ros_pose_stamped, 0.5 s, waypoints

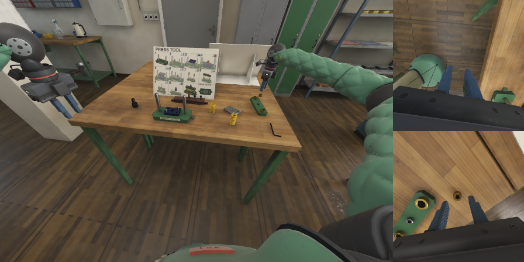R 857 -629 918, 0 0 -100, 62 -78 0, 42. L 623 338 1031, 0 0 -100, 86 -50 0, 26. Camera 142 -19 1310, 71 -16 -69, -21 -98 0
right_pose: {position: {x: 0.8566, y: -0.6288, z: 0.9184}, orientation: {x: -0.944, y: -0.331, z: -0.002, w: 0.000}}
right_gripper: {position: 0.0418}
left_pose: {position: {x: 0.6228, y: 0.3379, z: 1.0313}, orientation: {x: -0.867, y: -0.499, z: 0.000, w: 0.000}}
left_gripper: {position: 0.0257}

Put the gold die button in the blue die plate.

right_pose: {position: {x: 0.8535, y: -0.6270, z: 0.8831}, orientation: {x: -0.944, y: -0.331, z: -0.002, w: 0.000}}
left_pose: {position: {x: 0.6230, y: 0.3378, z: 1.0312}, orientation: {x: -0.867, y: -0.499, z: 0.000, w: 0.000}}
